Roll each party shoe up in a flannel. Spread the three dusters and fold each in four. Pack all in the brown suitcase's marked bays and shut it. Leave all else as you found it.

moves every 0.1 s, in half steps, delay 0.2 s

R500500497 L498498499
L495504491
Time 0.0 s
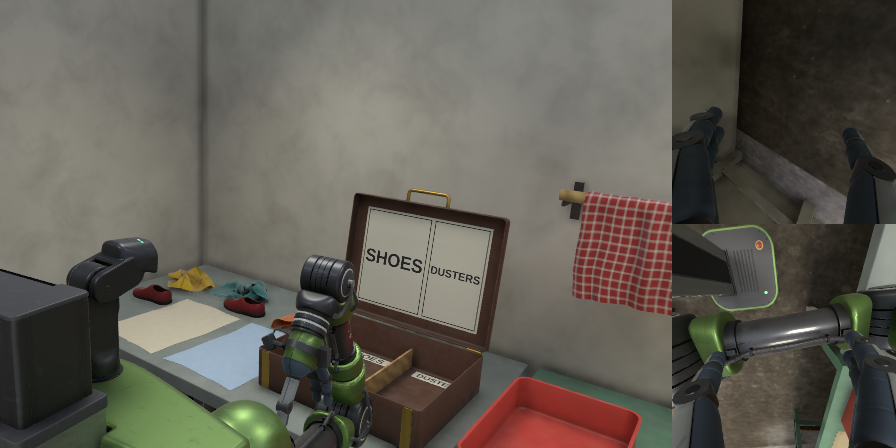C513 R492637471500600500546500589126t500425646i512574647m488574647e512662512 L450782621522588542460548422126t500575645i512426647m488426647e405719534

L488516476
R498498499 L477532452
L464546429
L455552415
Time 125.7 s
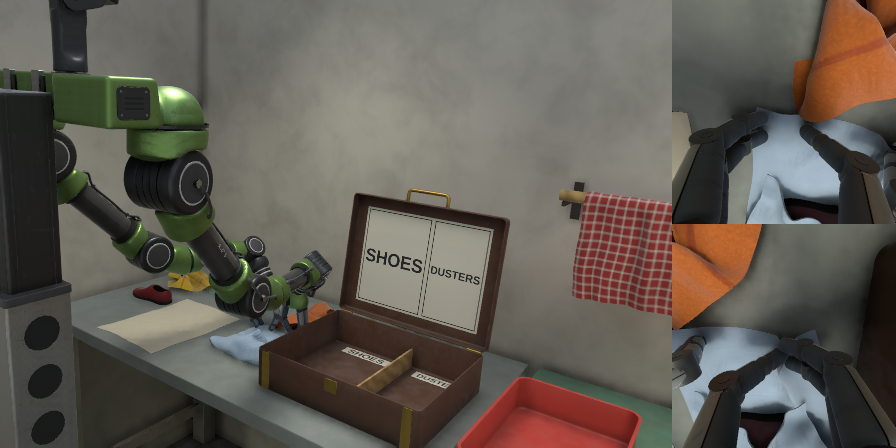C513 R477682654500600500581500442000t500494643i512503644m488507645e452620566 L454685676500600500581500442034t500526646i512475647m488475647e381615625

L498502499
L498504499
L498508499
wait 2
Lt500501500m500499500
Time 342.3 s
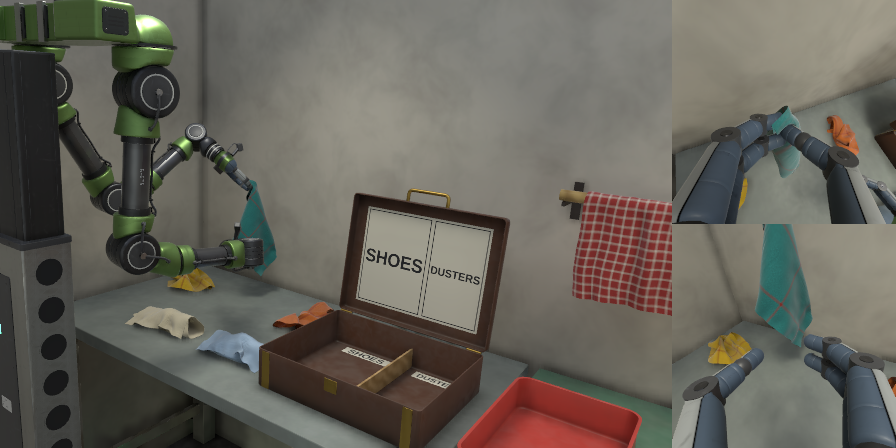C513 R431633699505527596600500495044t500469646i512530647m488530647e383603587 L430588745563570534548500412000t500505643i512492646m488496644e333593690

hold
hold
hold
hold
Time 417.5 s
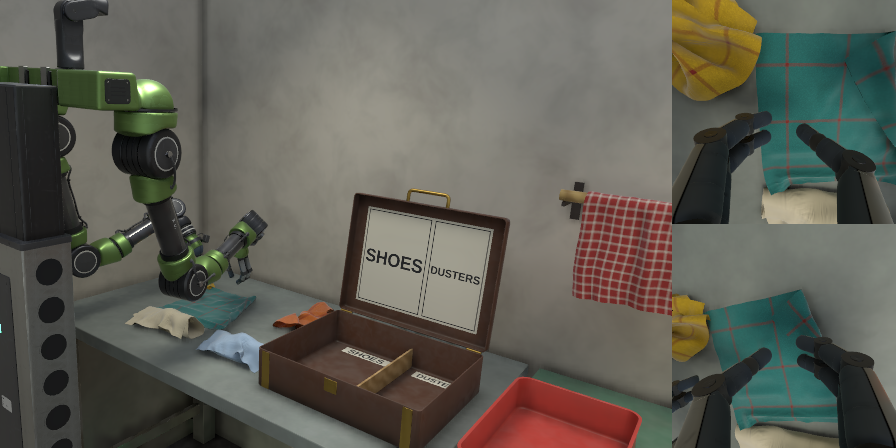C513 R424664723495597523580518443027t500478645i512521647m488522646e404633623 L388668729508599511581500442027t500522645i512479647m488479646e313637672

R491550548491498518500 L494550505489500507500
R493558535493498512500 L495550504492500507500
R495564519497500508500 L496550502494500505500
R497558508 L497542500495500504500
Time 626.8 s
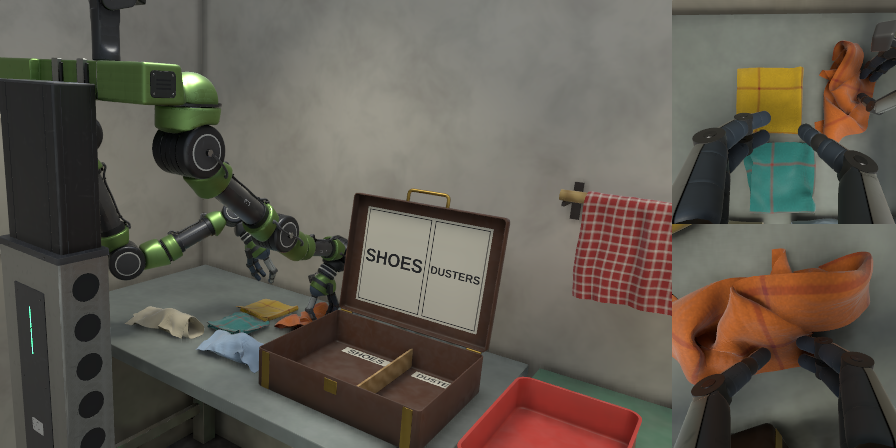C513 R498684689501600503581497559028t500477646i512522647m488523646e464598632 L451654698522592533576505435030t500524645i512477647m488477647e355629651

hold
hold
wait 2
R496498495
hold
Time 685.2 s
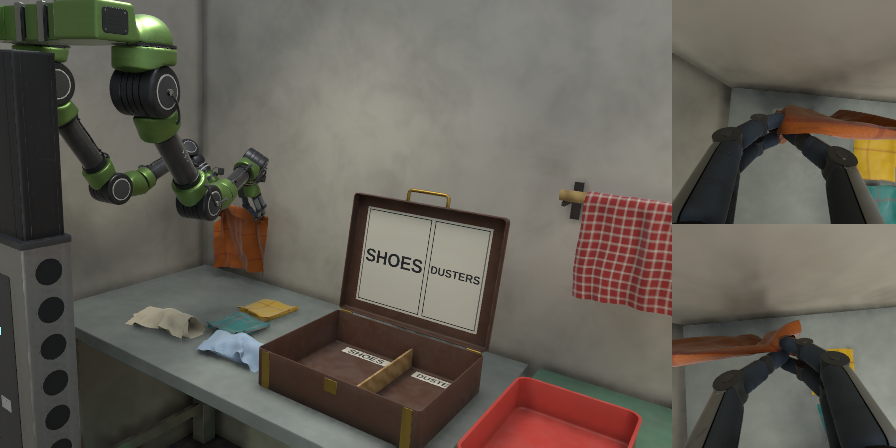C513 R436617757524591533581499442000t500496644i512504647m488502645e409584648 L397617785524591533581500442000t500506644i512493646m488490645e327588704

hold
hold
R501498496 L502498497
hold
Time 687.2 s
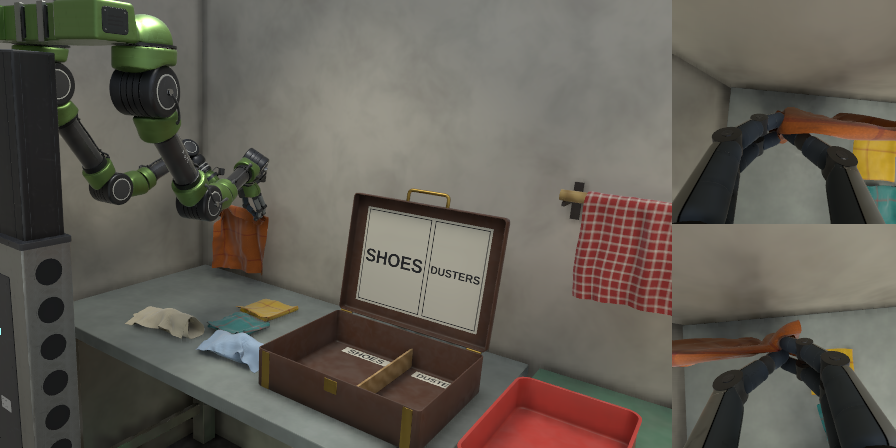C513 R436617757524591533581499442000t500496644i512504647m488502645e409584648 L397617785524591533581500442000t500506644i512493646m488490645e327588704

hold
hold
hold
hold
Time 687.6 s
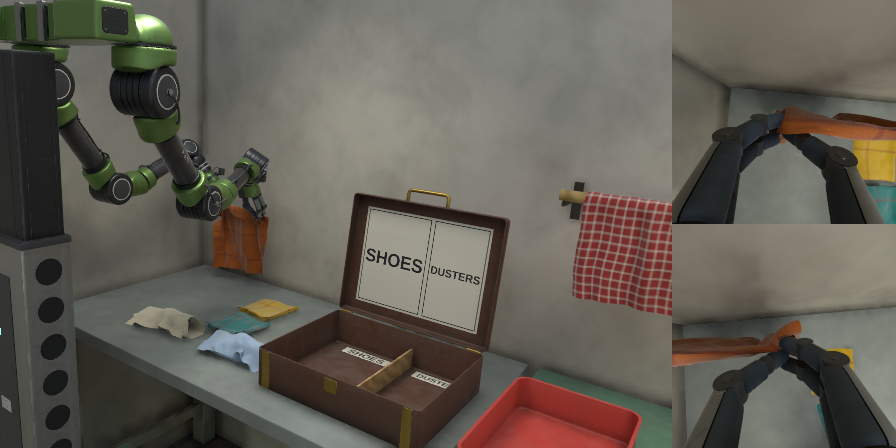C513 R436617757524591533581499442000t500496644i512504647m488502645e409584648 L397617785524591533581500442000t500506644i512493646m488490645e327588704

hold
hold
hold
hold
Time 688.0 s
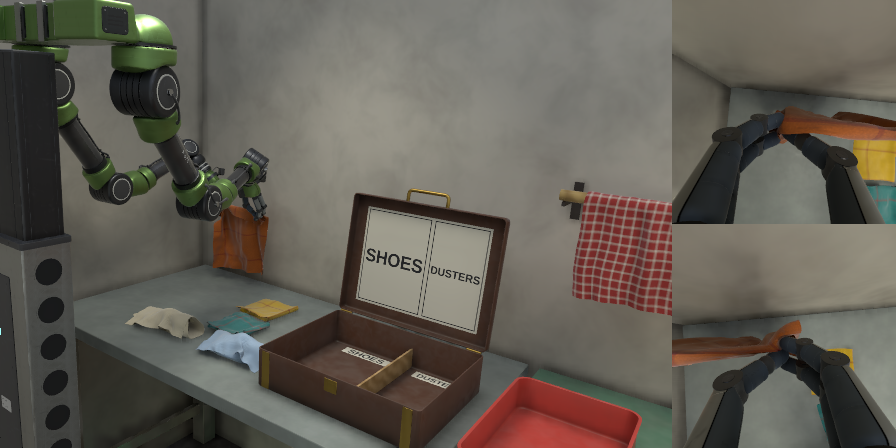C513 R436617757524591533581499442000t500496644i512504647m488502645e409584648 L397617785524591533581500442000t500506644i512493646m488490645e327588704

hold
hold
hold
hold
hold
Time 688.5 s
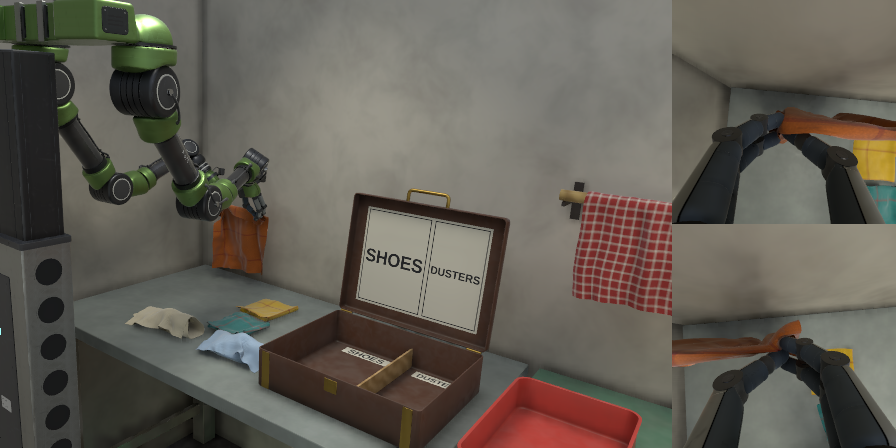C513 R436617757524591533581499442000t500496644i512504647m488502645e409584648 L397617785524591533581500442000t500506644i512493646m488490645e327588704

hold
hold
R495504491500502503500 L493502489498502499500
R489512481499502504500 L489508481497502500500
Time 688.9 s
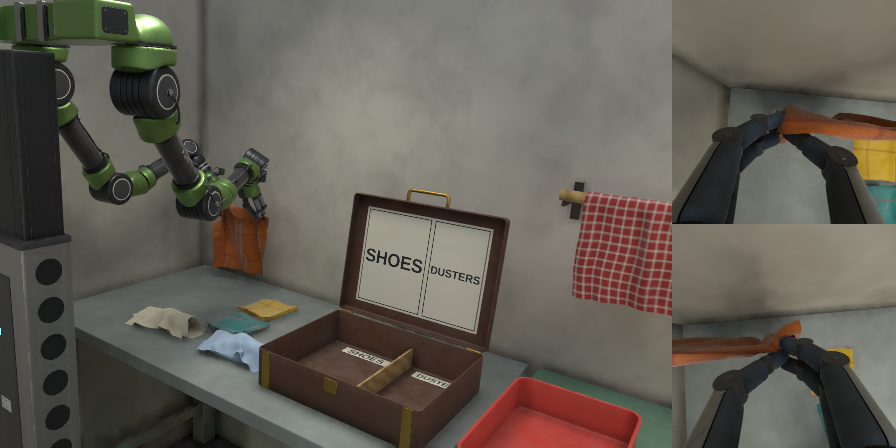C513 R436617757524591533581499442000t500496644i512504647m488502645e409584648 L397617785524591533581500442000t500506644i512493646m488490645e327588704

R482518474 L484516475496502502500
R480522470496500505500 L481522473495500504500
R479526468495500504500 L479526468495500504500
R479528468495500504500 L477528467495500504500
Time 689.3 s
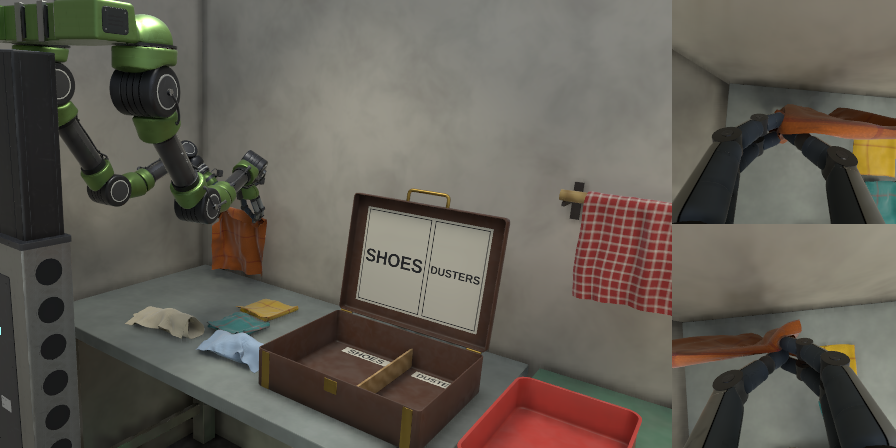C513 R434619754523592532581500441000t500496644i512504647m488502645e408586646 L395619782524592531581499441000t500506644i512493646m488490645e326589703

R477532464495500504500 L476530466494500505500
R475532463494500505500 L474532465494500505500
R474534462494500505500 L474534462494500505500
R472536461494500505500 L472536461494500505500
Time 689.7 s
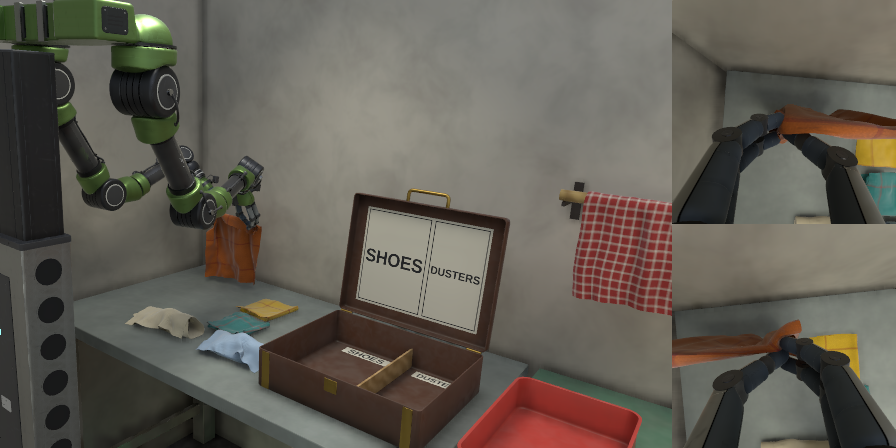C513 R431624749521593529581500441000t500496644i512504647m488502645e406589642 L391624777521594528581499441000t500506644i512493646m488490645e324592699

R471538460494500505500 L472538458494500505500
R471540460494500505500 L470538457494500505500
R470542457492500507500 L470542457492500507500
R470544457492500507500 L470544457491500505500
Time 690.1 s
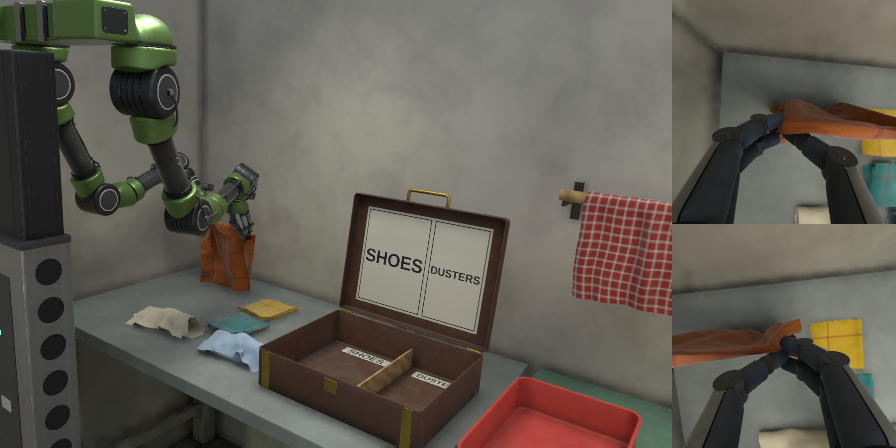C513 R426631742518595525581500441000t500497644i512504647m488502645e404592637 L387631770518595524581499441000t500506644i512493646m488490645e321595694

R469546456492500507500 L470546457491500505500
R470546457491500505500 L469546456491500505500
R469548456491500505500 L469546456492500507500
R469548456492500507500 L469548456492500507500
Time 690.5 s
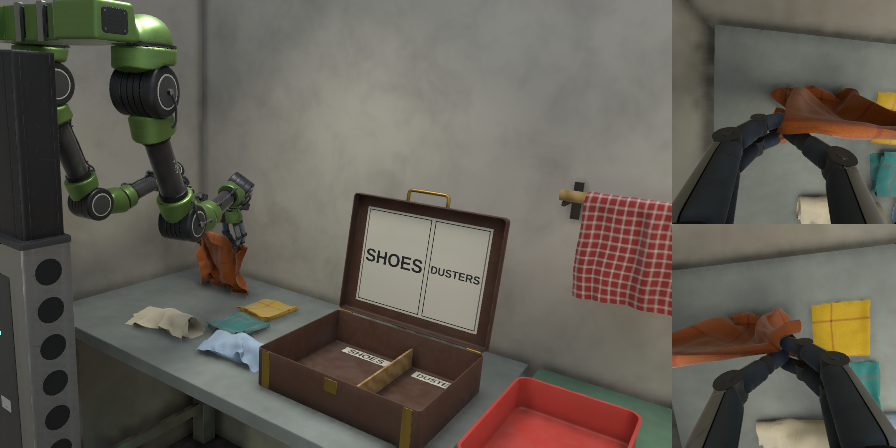C513 R420639735514597521581501441000t500497644i512504647m488502645e402595631 L381639763515597519581499441000t500506644i512493646m488490645e317597688

R469550456492500507500 L469548456494500505500
R469550456492500507500 L469550456494500505500
R469550456494500505500 L469550456494500505500
R469550456494500505500 L470550457494500505500
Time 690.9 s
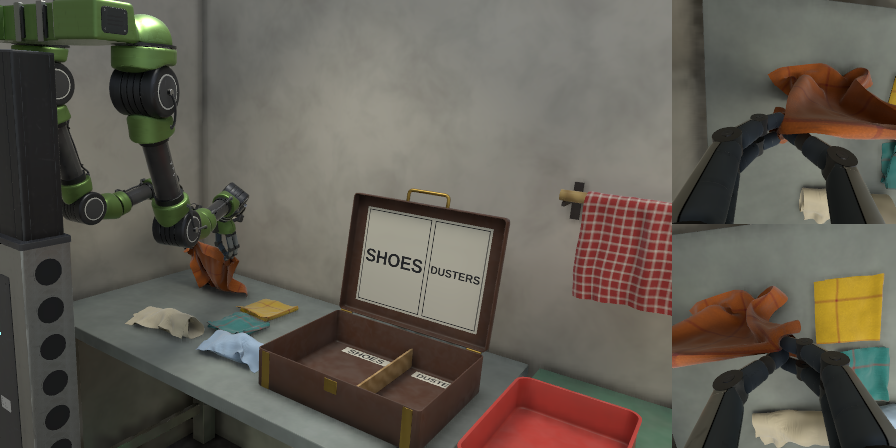C513 R415648727511598516581501441000t500497644i512504647m488502645e400598626 L376647756512598515581499441000t500506644i512493646m488490645e314600682

R470550457494500505500 L470550457494500505500
R470550457494500505500 L472550458494500505500
R471550460495500504500 L472550458494500505500
R471550460495500504500 L471550460495500504500
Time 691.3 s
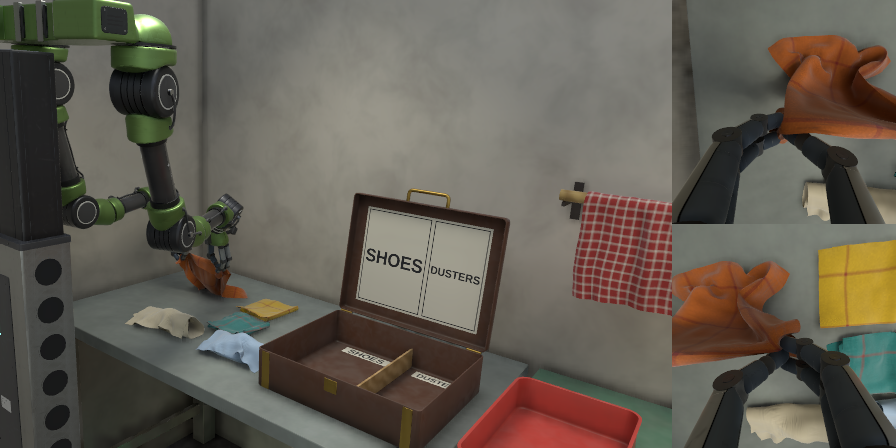C513 R410657720508599512581500441000t500497644i512504647m488502645e397600620 L371657748509599511581499441000t500506644i512493646m488490645e311601677

R472548461495500504500 L471548460495500504500
R471548460 L471546460495500504500
R472544461498500503500 L472544461
R472542461498500503500 L474542462498500503500
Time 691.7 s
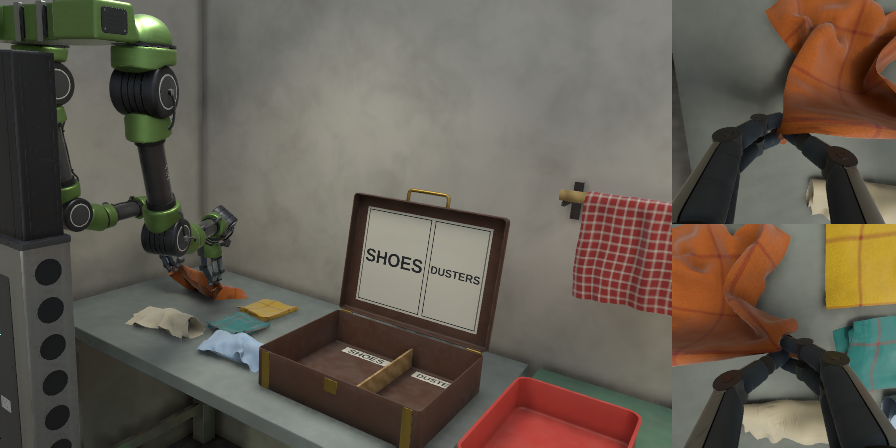C513 R405665713506600508581500441000t500497643i512504647m488502645e396601615 L366665741506600508581499441000t500506644i512493646m488490645e308602672

R475538463498500503500 L474540462498500503500
R475538463 L475536463
R476536466498500503500 L475534463496500502500
R476532466 L477532467
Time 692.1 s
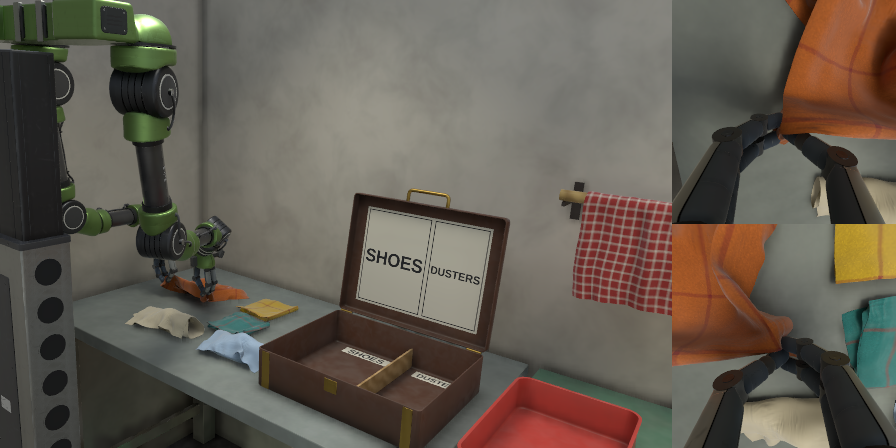C513 R400673707504600506581500441000t500497643i512504647m488502645e394602610 L361673735505600506581500441000t500506644i512493646m488490645e305603667

R477530467 L479530468
R479526471499500502500 L479526471
R481524473 L481522473499500502500
R484520478 L483520477
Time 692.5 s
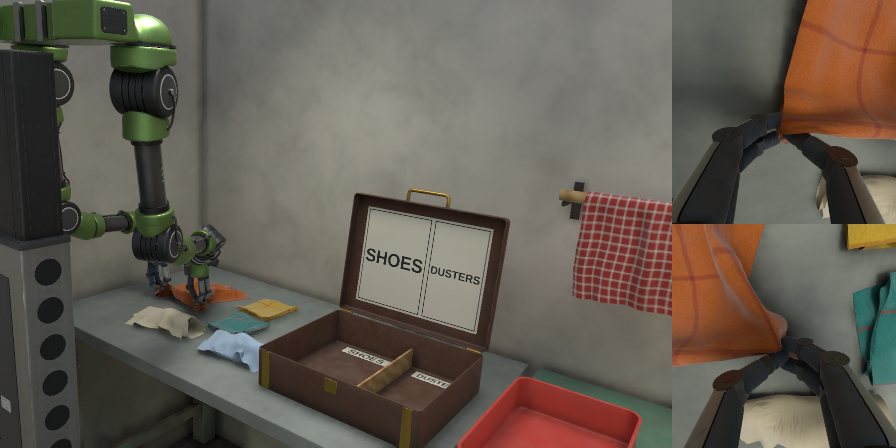C513 R396679701503600505581501441000t500497643i512504647m488502645e393603606 L357679729504600504581499441000t500506644i512493646m488490645e303604663

R489514484 L489514484
R495506491 L495506491
hold
hold
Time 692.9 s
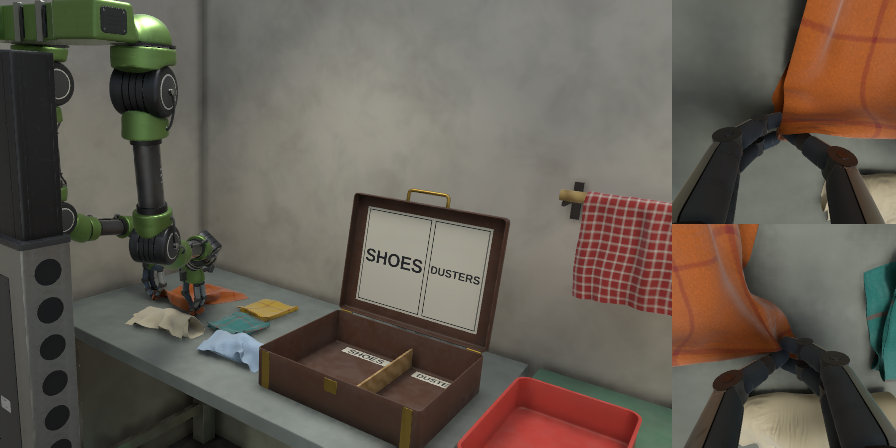C513 R393682698503600505581501441000t500497643i512504647m488502645e392603603 L355682726503600504581499441000t500506644i512493646m488490645e301604660

hold
R504500495498500499500t500507497i500491495m500496498 L496500499t500498499i500503499m500500499
R505502494t500496500i500502498m500506500 L493502502t500506501i500496500m500495501
R509502492t500484502i500514499m500516501 L491502505t500515501i500488500m500489501
R509502492t500480502i500518499m500516501 L491502505t500517501i500485500m500488501
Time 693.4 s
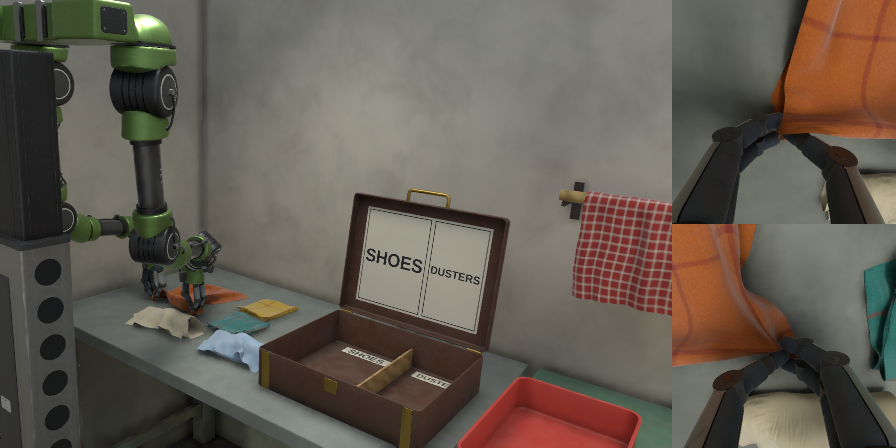C513 R394682698503600504581500441000t500497643i512505647m488502645e392603603 L354682726503600504581499441000t500506644i512493646m488490645e301604659

R509502492t500480502i500518500m500517502 L491502505t500514501m500491501
R507502491t500490501i500510501m500510501 L489502504t500507500
R503500490i500504500 L488500496
R497498488 L487498487
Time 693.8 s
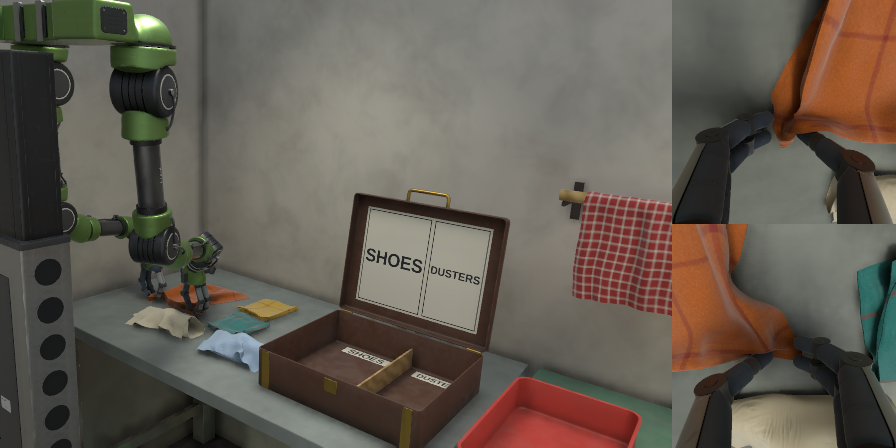C513 R395683696503600504581500441026t500477645i512521646m488519647e392603602 L353683727503600503581499441027t500523645i512479646m488478646e301604660

R489496484t500501500 L486498479
R486494479 L484496475
R484492478 L482494474
R484490478 L481492473
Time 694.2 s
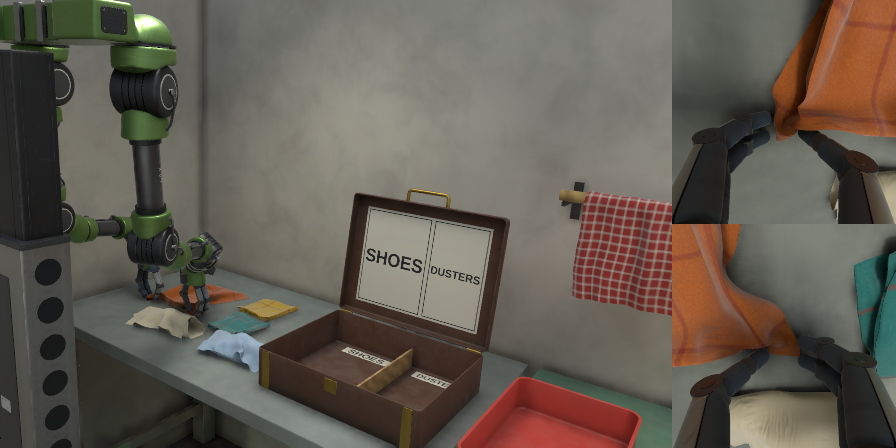C513 R395683694503600504581500441030t500476646i512523646m488523647e392603600 L350683725503600503581499441030t500524645i512477646m488478647e301604658

R486484482 L483490477
R489480484 L486484482
R495472491 L491474488
R496468495 L495468494
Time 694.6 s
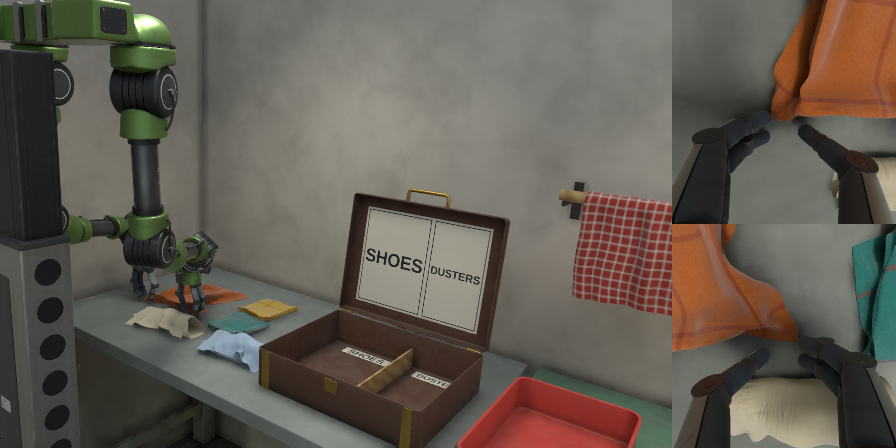C513 R392681691503600504581500441030t500476646i512523646m488523647e391604596 L347681721503600504581499441030t500524645i512477646m488478647e299603653

R498476496 L498474496
hold
hold
hold
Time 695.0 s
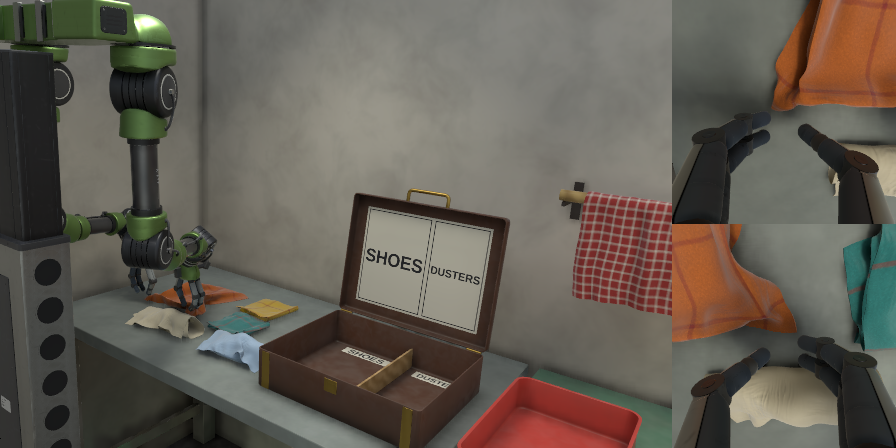C513 R392676690503600504581500441030t500476646i512523646m488523647e390604594 L347677720503600504581499441030t500524645i512477646m488478647e298603651

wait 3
R500500500
hold
hold
R498498499
hold
hold
R502492504505500496500 L505490504505500496500
R505482509512500491500 L511482509512500491500
R510470520518498486500 L521468516520500487500
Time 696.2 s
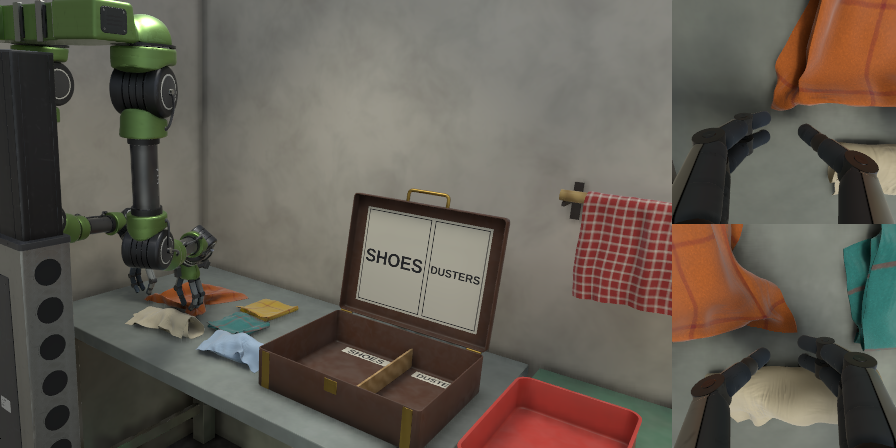C513 R391676690503600504581500441030t500476646i512523646m488523647e390604594 L347677720503600504581499441030t500524645i512477646m488478647e297603651

R513460525523498480500 L527460521527500485500
R516454532526498477500 L530454526531500483500
R518454532527500475500 L532452527532500482500
R517454533528500476500 L534452528533500480500
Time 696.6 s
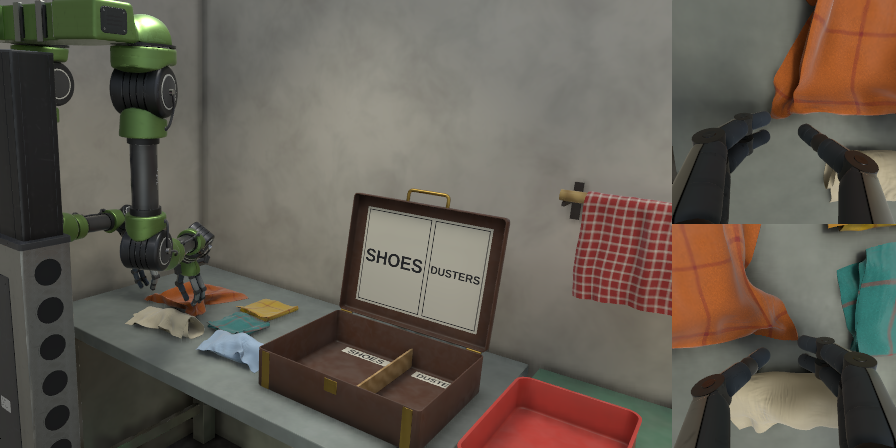C513 R393672694510599513581500441030t500476646i512523646m488523647e390604592 L350673723509599513581500441030t500524645i512477646m488478647e296603648

R517454533528498476500 L534452528533500480500
R517454533528498476500 L534454528533500480500
R517456531527498475500 L532454527532500482500
R515462527523500480500 L526460522527500485500
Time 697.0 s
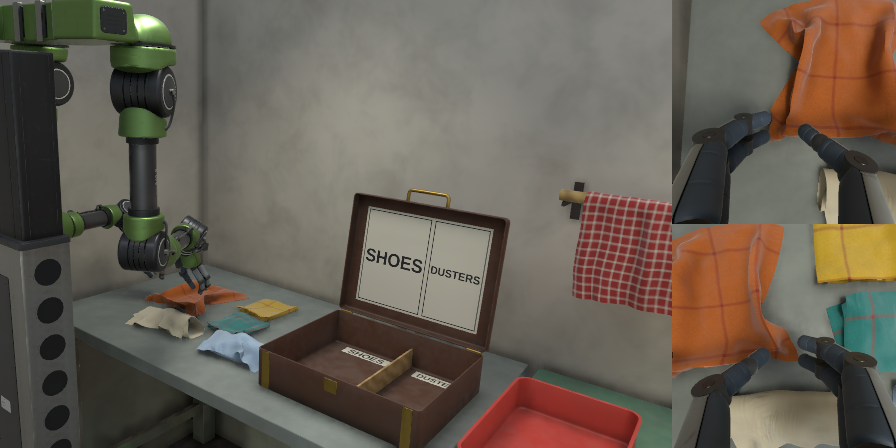C513 R397664700524593529581498442030t500476646i512523646m488523647e390604588 L356664728520593532581503441030t500524645i512477646m488478647e294602644

R510470520518500483500 L521468516520500487500
R506482512512500491500 L513482510513500493500
L505492504
hold
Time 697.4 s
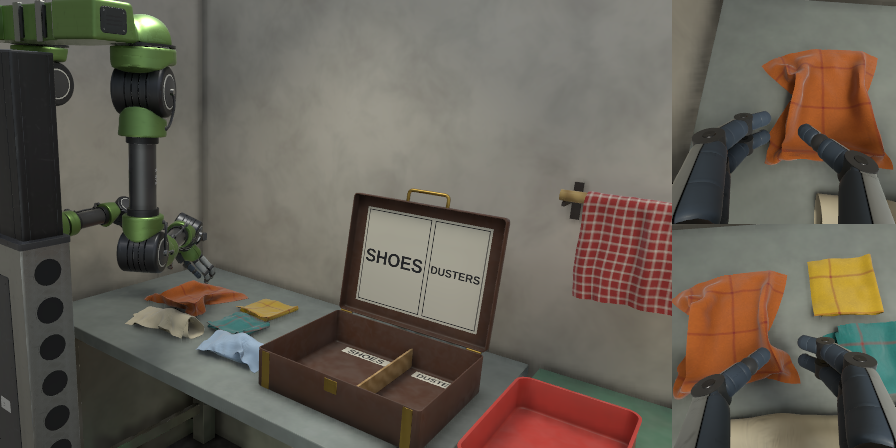C513 R400657706534584541581496442030t500476646i512523646m488523647e390603586 L361657733528584546581505442030t500524645i512477646m488478647e292602641

hold
R500498497
hold
hold
hold
L498500499
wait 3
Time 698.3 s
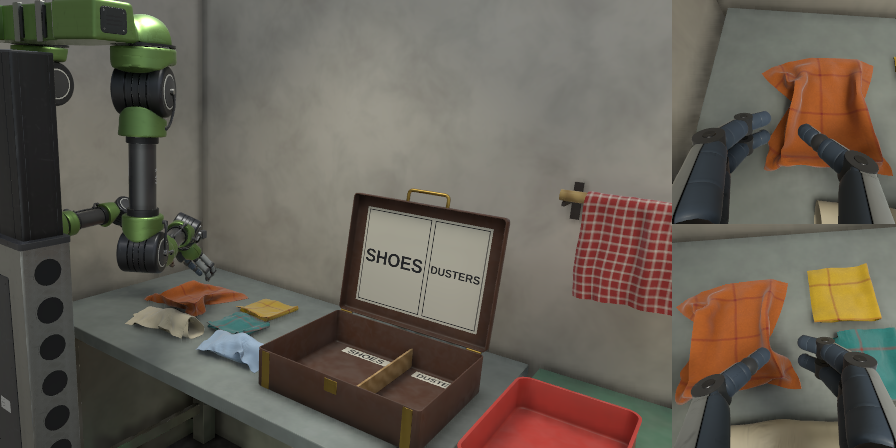C513 R400656706536583544581496442030t500476646i512523646m488523647e390603586 L362656734529582549581505442030t500524645i512477646m488478647e292602641

R499502494496500499500 L501502508499500502500
R500504490493502499500 L504504521499498504500
R498508486487504500500 L508506539498496509500
R499510482483506502500 L511508551497494513500
R499512479479506501500 L510510559496494515500
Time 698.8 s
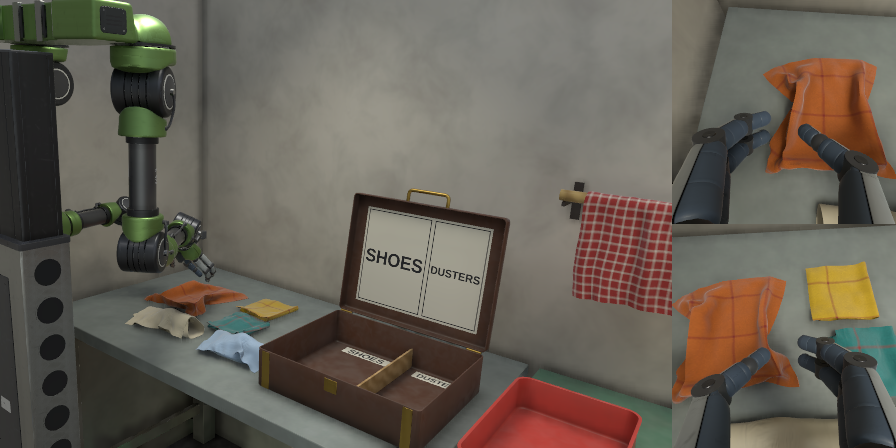C513 R400657705536584541581494441030t500476646i512523646m488523647e390603586 L362657736528583548582506442030t500524645i512477646m488478647e293602642

R500512477479506501500 L511512561496494515500
R498510476479506501500 L511512561496494515500
R498510476479506501500 L512510560496494515500
R498512476478506503500 L510510559498494516500
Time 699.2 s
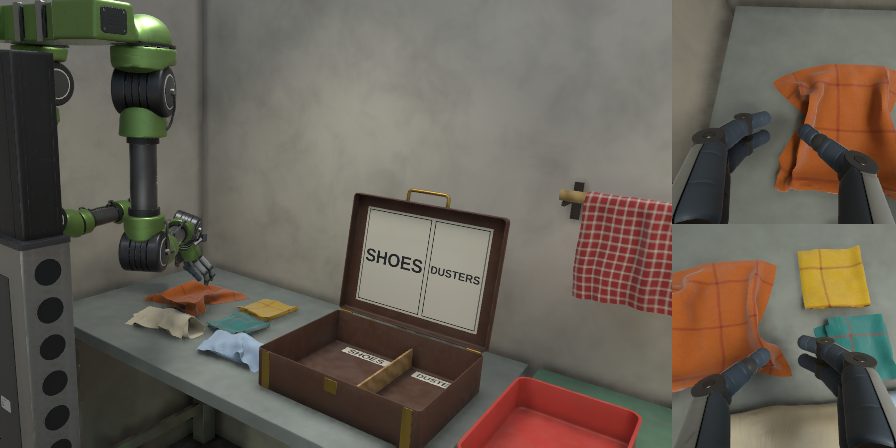C513 R400659702537588530579488440030t500476646i512523646m488523647e390604588 L364659747519586547583512445030t500524645i512477646m488478647e298603652

R498512476478506503500 L510510559498494516500
R500512477479506501500 L511512561498494516500
R500512477479506501500 L511510561496492515500
R500512477479506501500 L511510561496492515500
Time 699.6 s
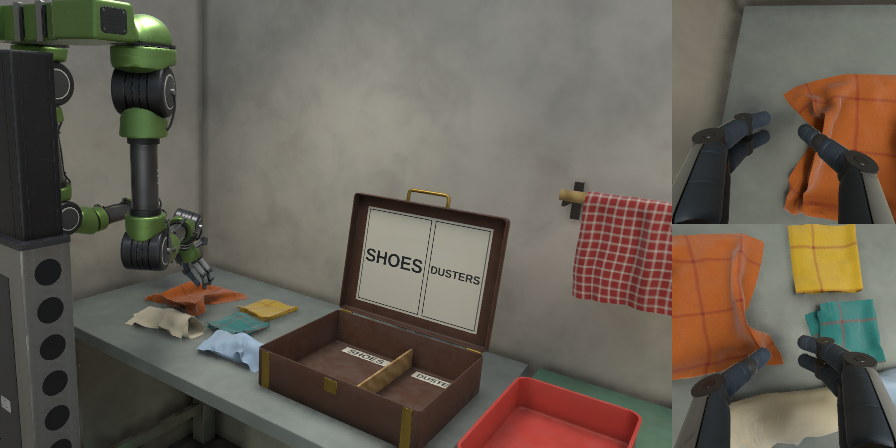C513 R400661698536592516577481439030t500476646i512523646m488523647e390604591 L365662757509588546583519448030t500524645i512477646m488478647e304604663

R499512479479506501500 L510510559496494515500
R497510480482506501500 L509508550497496513500
R498508483486504502500 L506506538498496509500
L504502521
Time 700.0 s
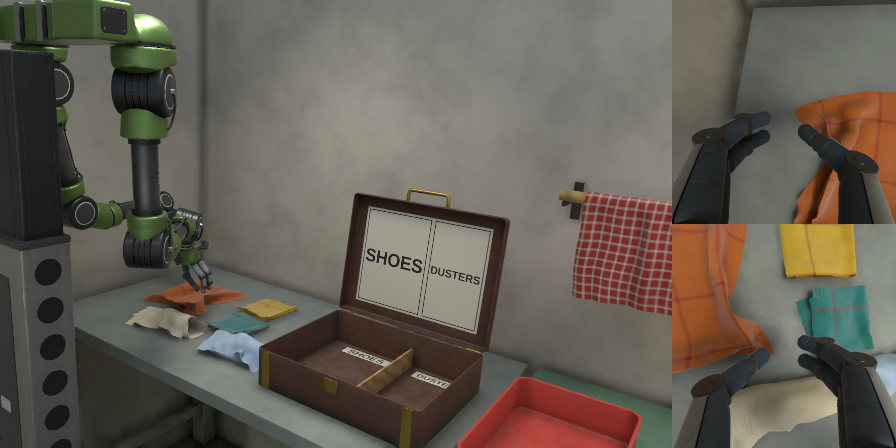C513 R400664694536593504575473439030t500476646i512523646m488523647e390604594 L367664768499590544583525451030t500524645i512477646m488478647e310602675

hold
hold
hold
hold
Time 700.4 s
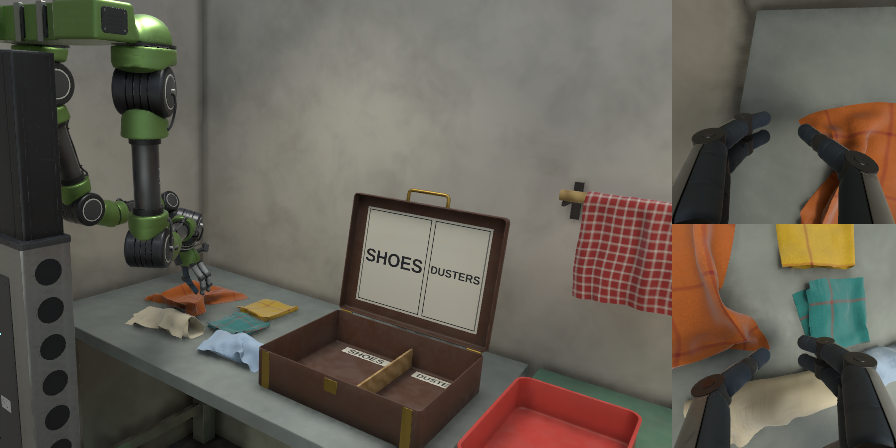C513 R400665692535593499574471439030t500476646i512523646m488523647e390604596 L368665772496590544583527452030t500524645i512477646m488478647e313600681

L498500499
R501508498e500510503 L498508499e502510501
R500526497e500526503 L498524499e502526501
R500544497e500542503 L500544497e503542502
R500558497e500550503 L501556498e502550504
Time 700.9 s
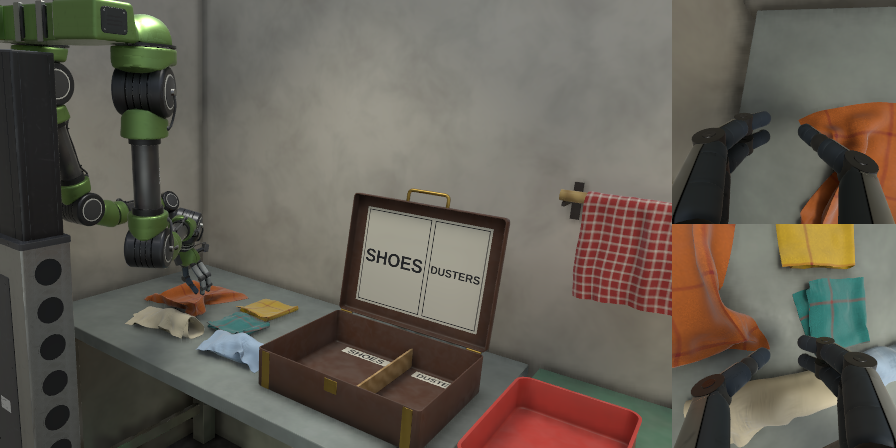C513 R400665692535593499574471439030t500476646i512523646m488523647e390604596 L368665772496590544583527452030t500524645i512477646m488478647e313600681

R498560499e499552504 L501560498e502552504
R498556499e500552503 L500556500e503552502
R498548499e500552503 L498548499e502552501
R501532498e500548503 L498532499e500548500
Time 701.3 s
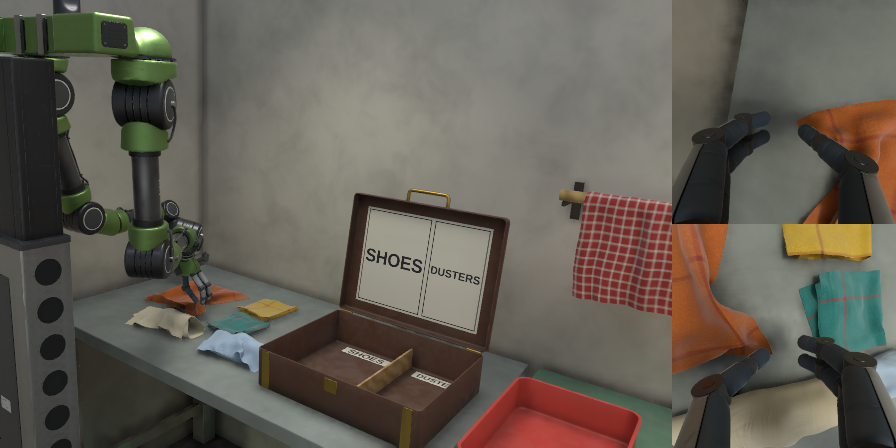C513 R400674692535593498574471439030t500476646i512523646m488523647e390612596 L368674772496590544583527452030t500524645i512477646m488478647e314608681

hold
hold
R500500497 L500498497
hold
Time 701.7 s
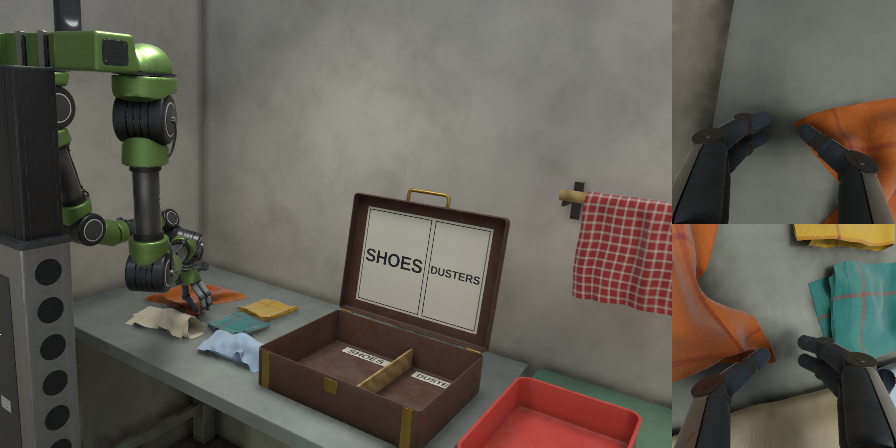C513 R400681692535593499574471439030t500476646i512523646m488523647e390620596 L368681772496590544583527452030t500524645i512477646m488478647e313616681

hold
hold
R498506499 L501504498
R498510499 L498510499
R498514499 L498514499
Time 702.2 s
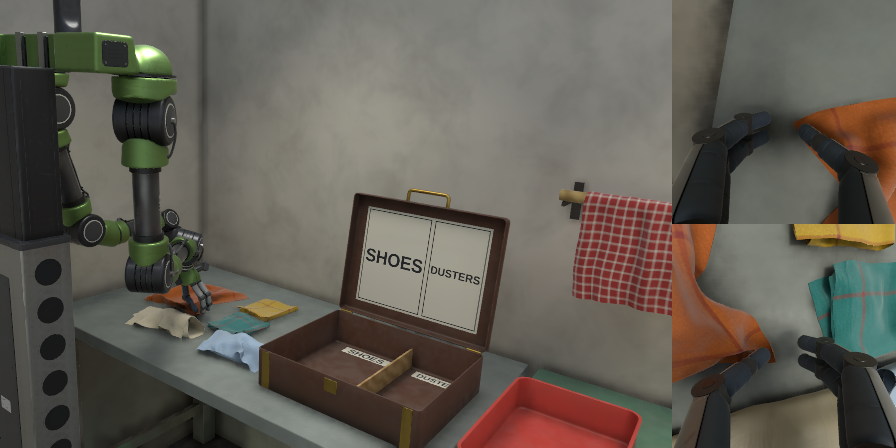C513 R400681692535593499574471439030t500476646i512523646m488523647e390620596 L368681772496590544583527452030t500524645i512477646m488478647e313616681

R500514497 L498514499
R500510497
hold
hold
